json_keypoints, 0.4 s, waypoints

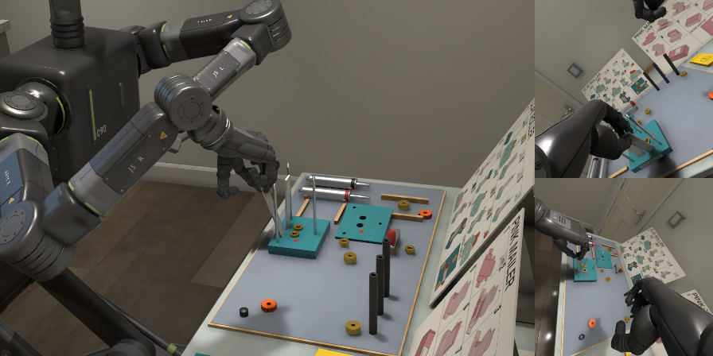R 481 -237 244, 0 1 -100, 64 76 0, 20, tips 17 23 106, 17 71 107, 6 44 74, -10 41 66, -21 39 60. L 427 -24 146, 35 9 -93, -94 -2 -35, 0, tips 15 -39 124, 24 -52 125, 6 -53 125, -10 -42 56, -22 -41 51. Base. Camera 895 -1253 821, -31 84 -45, 94 32 -6
{"right": {"points": [481.1, -238.1, 364.3, 468.3, -252.6, 244.2, 493.9, -222.3, 244.4], "thumb": [17.1, 22.7, 106.5], "index": [16.8, 71.1, 107.3], "middle": [6.5, 43.6, 74.1], "ring": [-9.7, 40.5, 65.9], "little": [-21.4, 39.3, 59.5]}, "left": {"points": [385.3, -35.1, 258.4, 417.5, -24.3, 142.9, 436.3, -23.9, 149.9], "thumb": [15.0, -38.7, 123.8], "index": [24.1, -52.2, 125.3], "middle": [6.2, -52.5, 125.2], "ring": [-9.9, -42.2, 56.0], "little": [-21.7, -41.5, 50.7]}, "base": [0.0, 0.0, 0.000]}

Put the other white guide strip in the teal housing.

{"right": {"points": [481.2, -238.5, 364.2, 468.1, -253.3, 244.1, 494.1, -222.5, 244.2], "thumb": [17.1, 22.6, 106.5], "index": [16.8, 71.2, 107.3], "middle": [6.5, 43.6, 74.2], "ring": [-9.7, 40.6, 65.5], "little": [-21.3, 39.5, 58.9]}, "left": {"points": [441.3, -15.5, 266.4, 446.7, -14.3, 146.2, 466.5, -13.7, 148.7], "thumb": [17.1, -57.7, 116.7], "index": [21.5, -42.6, 121.3], "middle": [5.3, -42.9, 120.2], "ring": [-10.0, -42.4, 55.9], "little": [-20.9, -40.7, 51.1]}, "base": [0.1, -0.1, 0.000]}
